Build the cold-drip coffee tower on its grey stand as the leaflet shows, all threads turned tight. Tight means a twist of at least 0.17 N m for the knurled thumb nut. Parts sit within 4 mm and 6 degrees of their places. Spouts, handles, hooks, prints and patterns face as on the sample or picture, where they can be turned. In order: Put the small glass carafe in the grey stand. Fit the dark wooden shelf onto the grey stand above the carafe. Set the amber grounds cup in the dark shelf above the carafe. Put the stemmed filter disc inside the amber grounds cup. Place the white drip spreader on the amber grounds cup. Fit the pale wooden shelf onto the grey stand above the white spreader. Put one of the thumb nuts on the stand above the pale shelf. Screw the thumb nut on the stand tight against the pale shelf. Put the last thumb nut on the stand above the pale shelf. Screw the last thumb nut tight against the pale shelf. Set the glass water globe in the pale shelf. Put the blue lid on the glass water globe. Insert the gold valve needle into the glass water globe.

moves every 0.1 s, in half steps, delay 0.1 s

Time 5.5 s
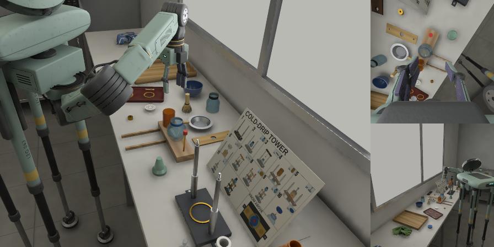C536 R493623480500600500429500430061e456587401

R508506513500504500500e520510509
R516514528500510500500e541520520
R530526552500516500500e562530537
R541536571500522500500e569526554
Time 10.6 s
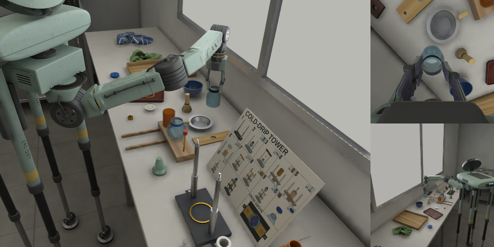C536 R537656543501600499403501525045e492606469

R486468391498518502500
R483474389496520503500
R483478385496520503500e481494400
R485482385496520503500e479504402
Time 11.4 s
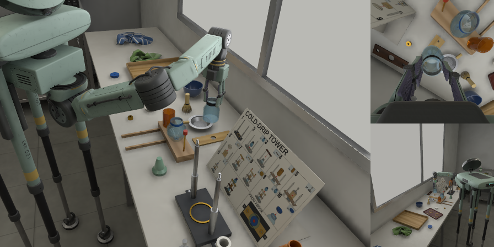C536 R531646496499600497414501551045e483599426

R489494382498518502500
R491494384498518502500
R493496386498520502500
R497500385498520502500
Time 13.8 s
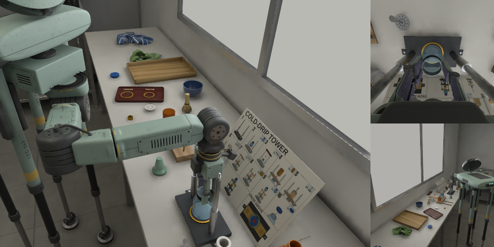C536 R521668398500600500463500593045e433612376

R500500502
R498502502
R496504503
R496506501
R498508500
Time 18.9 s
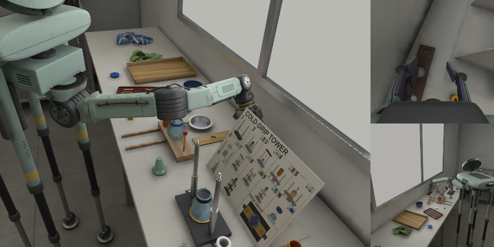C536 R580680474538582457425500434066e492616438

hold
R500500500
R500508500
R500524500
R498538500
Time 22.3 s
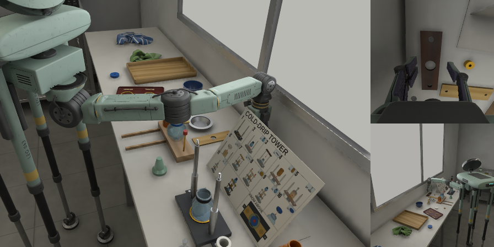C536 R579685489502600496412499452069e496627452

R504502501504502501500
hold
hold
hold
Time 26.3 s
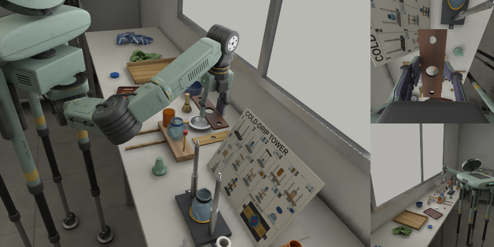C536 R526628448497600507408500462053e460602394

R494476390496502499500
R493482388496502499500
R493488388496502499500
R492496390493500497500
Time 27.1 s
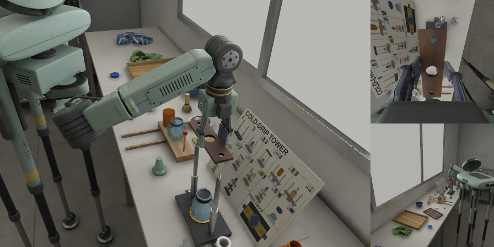C536 R523624403499600502407500463053e442599384

R497510464
R497508478
R498504488
hold
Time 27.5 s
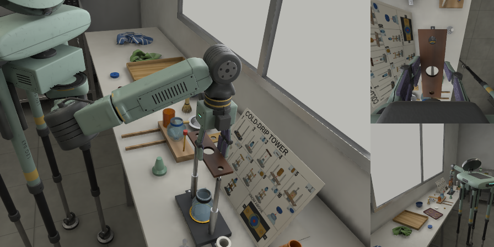C536 R522626394500600500407500463053e439599382

R500500498
hold
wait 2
R500502500
R500506500500500498500
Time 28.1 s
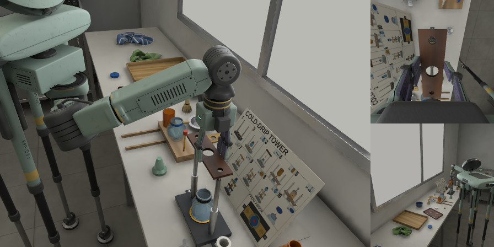C536 R521626394500600500407500463053e439600382

R500510500
R500512500
R502512500
R502512500
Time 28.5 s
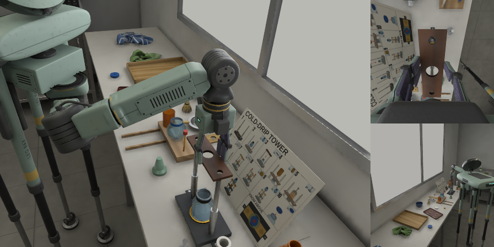C536 R522629394501600500407501463053e438601381

R500512500
R498512500
R500510500
R500510500
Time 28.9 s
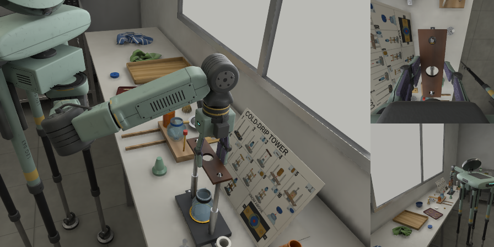C536 R522631394501600500407501463053e438602381

R500512500
R500512500
R500512500
R500512500
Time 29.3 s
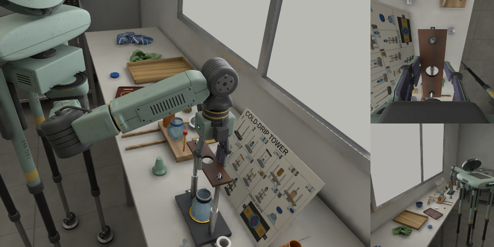C536 R522634394501600500407501463053e437603380

R500512500
R500508500
hold
hold
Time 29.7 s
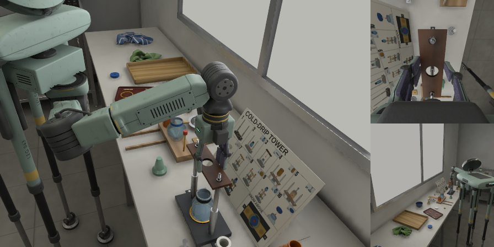C536 R522635394501600500407501463053e437604380

hold
R500502500
R498506500500500502500
R498514500
R500520502
R500530500
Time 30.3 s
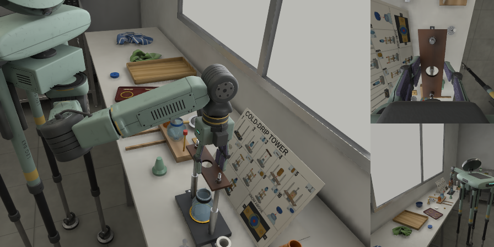C536 R521637394500600500407500463053e437605379

R500538500
R500544500
R500546500
R500548500
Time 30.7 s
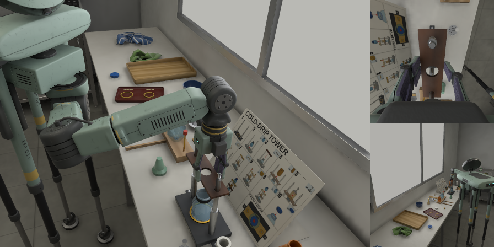C536 R521646394500600500407500463053e436609378

R500548500
R500544500
R500540500
R500532500
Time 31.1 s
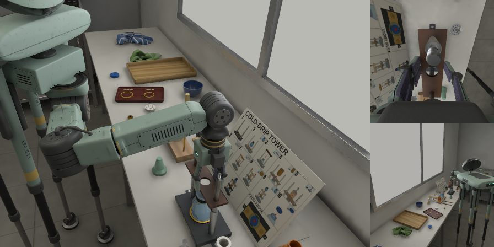C536 R522655394500600500407500463053e435614376

R500526500
R500514500
hold
hold
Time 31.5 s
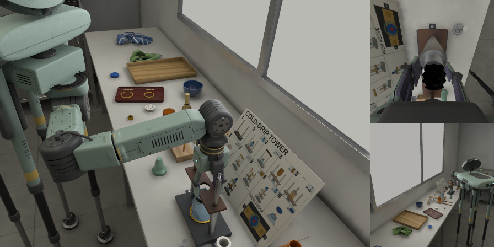C536 R522660394500600500407500463053e435616375

R500500500
R500504500
R500508500
R500510500
R500510500
R500510500
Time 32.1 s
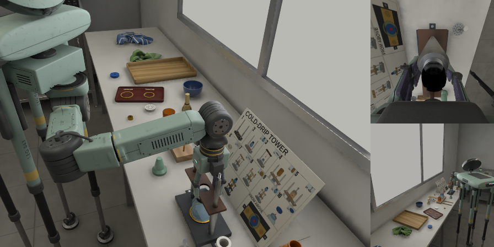C536 R522661394500600500407500463053e435617375

R500510500
hold
R500502500
hold
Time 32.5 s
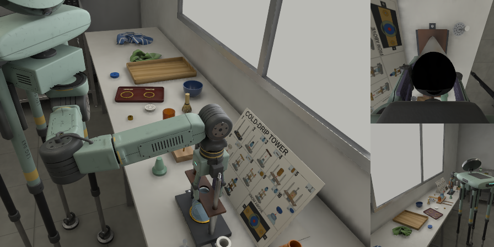C536 R522663394500600500407500463053e435618375

hold
R500502502500500500512
hold
hold
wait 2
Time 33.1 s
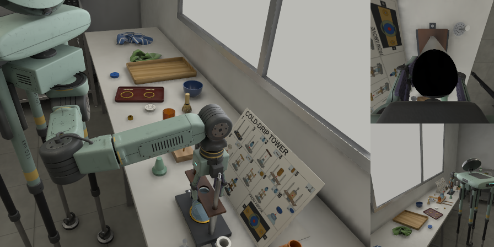C536 R522663394500600500407500463066e435618375

hold
R500490500
R500474500
R498450502
R497424507
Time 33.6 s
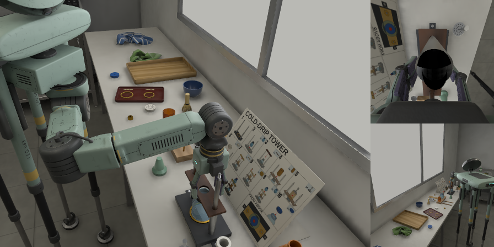C536 R522661394500600500407500463066e435617375

R490420526500502500504
R478434556500504500500
R468458582500506500500
R462480597500506500500
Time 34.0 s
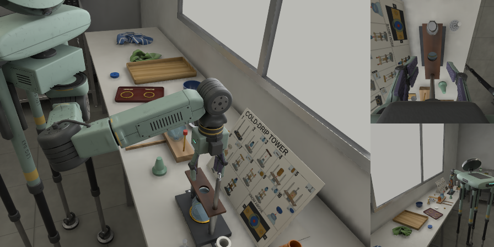C536 R519646400500600500407500464069e435609377

R461498605500508502500
R464508611500508502500
R466514614502506500500
R468518610502506500500
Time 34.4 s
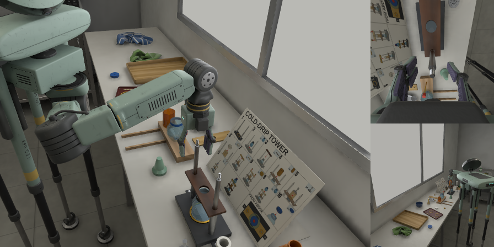C536 R512644421500600499405500469070e435605379

R470518610502508502500
R470520614502508502500
R470522614502506502500
R470522612502506500500e555498530
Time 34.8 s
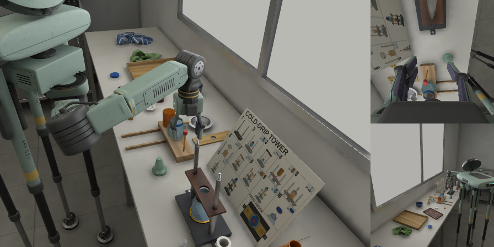C536 R505648444500600499403500474070e441602382

R472522611502508500500e566508535
R474522611502508500500e567502543
R472522611502506502500e574506550
R472522609502506500500e579514555
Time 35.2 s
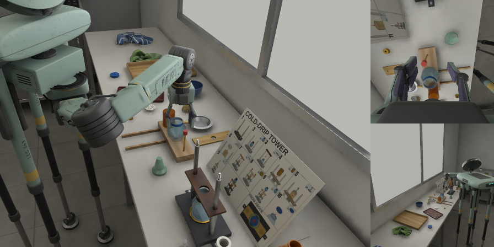C536 R499652467500600499402500479070e454601390

R472522611502506500500e576506565
R472522609500506500500e576508574
R472522609500506500500e577518580
R474522607502508500500e567510583
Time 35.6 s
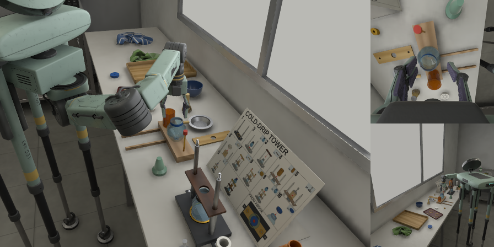C536 R493657490500600499401500483070e470602403

R477518592e547498574
R481514576502504500500e538500563
R488510552502504500500e531516546
R493506531e525526529
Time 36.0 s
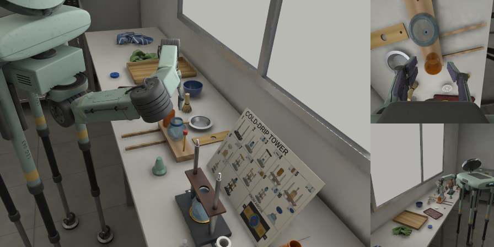C536 R488661510500600499401500487070e481603420

R496504517e516524514
hold
hold
hold
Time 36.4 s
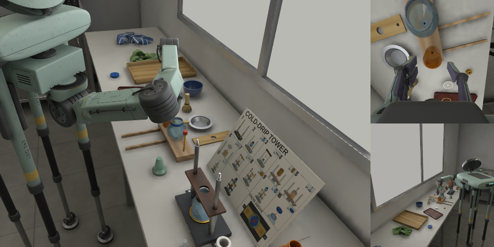C536 R487662514500600500401500489070e485607424

R498516500
R498534500
R500544500
R500544500
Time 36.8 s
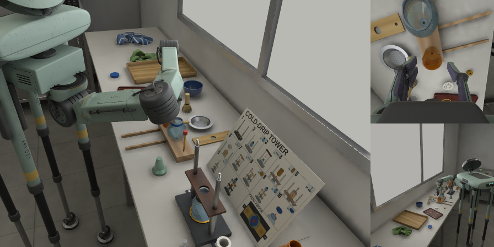C536 R487665514500600500401500489070e486608424

R500534500
R500524500500500500478
R500514500
hold
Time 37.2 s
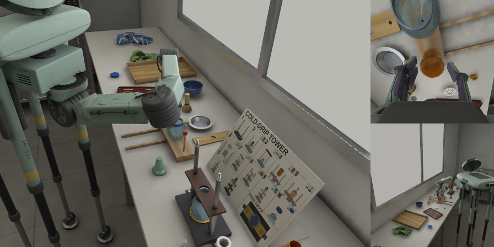C536 R487673514500600500401500489068e487612424

hold
R500500500
hold
hold
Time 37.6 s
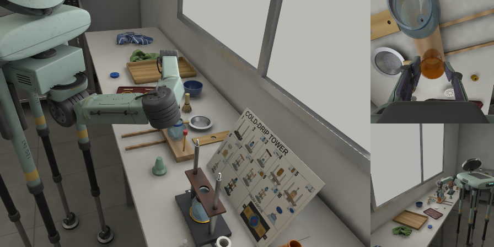C536 R487673514500600500401500489053e487612424

R500486500500500500494
R502468500
R505446495
R509432491502500500500
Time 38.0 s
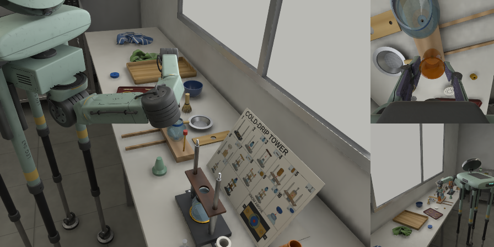C536 R487670514500600500401500489053e486611424

R517416477504500501500
R527410466504498501500
R537410448506498501500
R541420437506498501500
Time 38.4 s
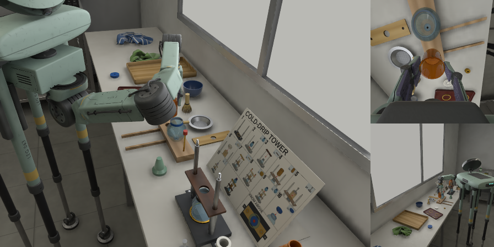C536 R491652509500600503401500488053e480605417

R547436424
R550454416502500500500
R551468409
R548478404500498500500e460504449
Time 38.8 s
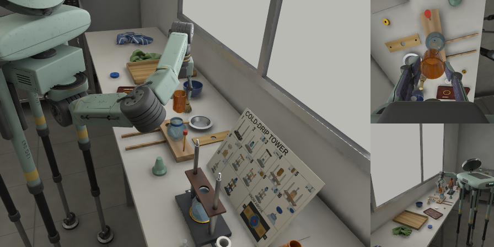C536 R501639492499600507401500487053e473606405

R548484402e452492452
R548488402e457496458
R548492402498500498500e464504463
R548496400e457486468
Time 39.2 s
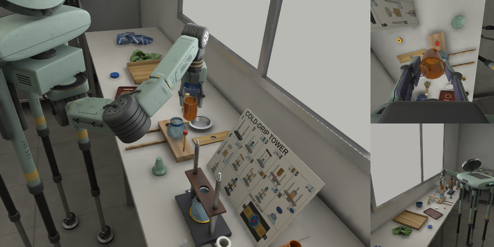C536 R510636474499600507401500486053e466606398

R545498398496500501500e457484472
R545498396e468496476
R545500394498498498500
R541502397498498498500e473498482
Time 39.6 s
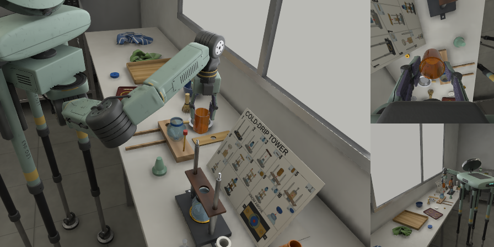C536 R520635453499600506401499486053e458605391

R535504398496500499500e470484486
R531504396496500499500e474490486
R524508391496500499500
R514514393
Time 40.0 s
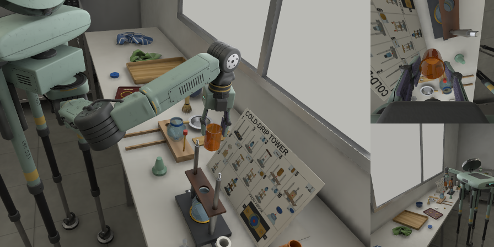C536 R528636431499600504401500485053e453604388

R495518396496502499500
R477522402496504499500
R466522418496504499500
R463520439e450500477
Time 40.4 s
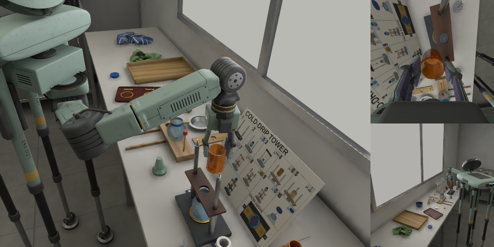C536 R527640409500600502401500487053e445607382

R469514458498502500500e454486487
R478510473498502500500e465482493
R487504484
R492504489
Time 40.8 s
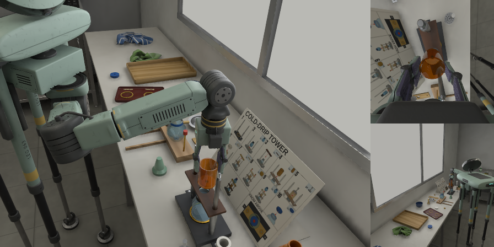C536 R521643399500600500401500488053e436606379

hold
hold
hold
R500500500
R500502500
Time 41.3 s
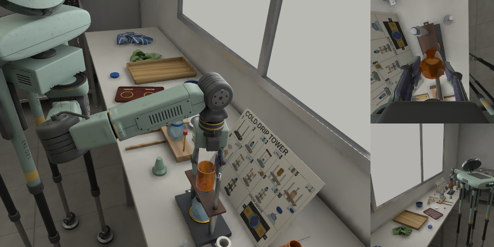C536 R520644398500600500401500488053e435606378

R498506500
R500508500
R500510500
R500510500
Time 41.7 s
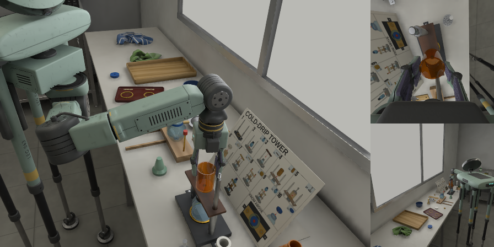C536 R520645398500600500401500488053e434606378

R500510500
R500510500
R500510500
R500510500
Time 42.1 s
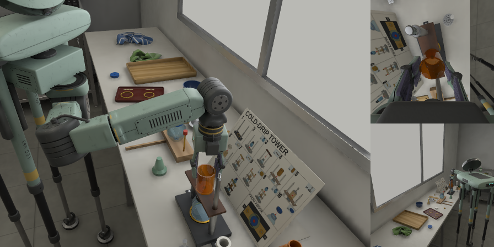C536 R520647398500600500401500488053e434607377

R500506500
R500504500
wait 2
R500502500500500500512
hold
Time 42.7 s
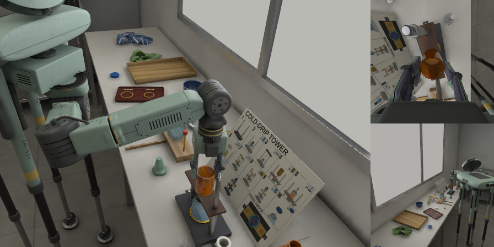C536 R520648398500600500401500488053e434608377

hold
hold
hold
hold
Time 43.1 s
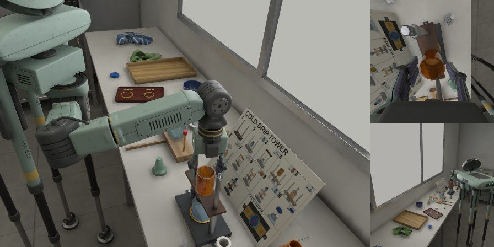C536 R520649398500600500401500488065e434608377

R500490500
R500474500
R493456495
R482444485500502500500
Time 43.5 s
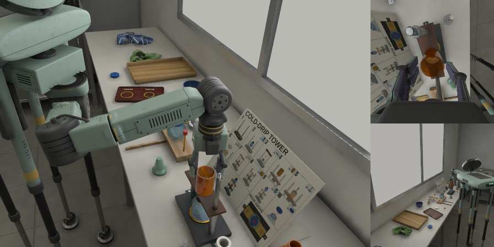C536 R520645398500600500401500488065e434607378

R464454463500504500464
R444474440
R440512424502504502500
R452544422
